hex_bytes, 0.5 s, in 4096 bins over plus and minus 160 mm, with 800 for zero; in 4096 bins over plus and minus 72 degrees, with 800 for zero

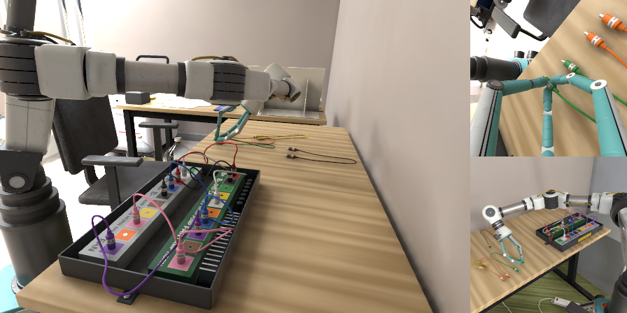R -52 303 989, -66 75 0, 75 66 0, 8, tips 0 -8 198, 10 4 199, -12 5 199. Base. Camera 346, 1 36 93, 100 -2 0

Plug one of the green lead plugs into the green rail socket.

31D6097908B3880866FFF80080080080080080080680E7FE800800800
